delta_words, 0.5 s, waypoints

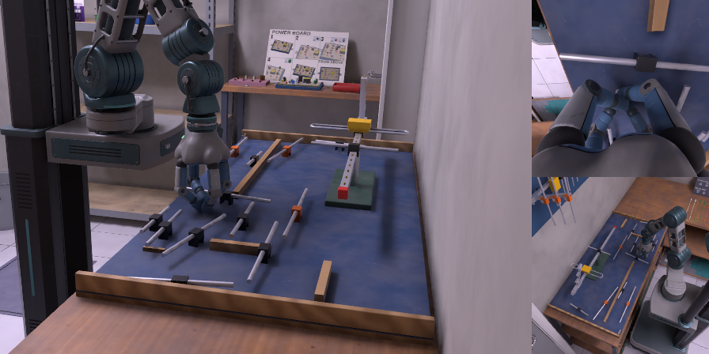R -115 422 1159, 3 100 -4, 51 -5 -86, 0, tips 0 5 136, 7 0 151, 0 12 152, -7 0 151. Base. Camera 445, 1 29 96, 100 -3 0

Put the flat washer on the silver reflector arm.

R left 1 up 9 away 1 tipaway 1 tipleft 1t500475518i478500368m500477365r516500360 B500500500
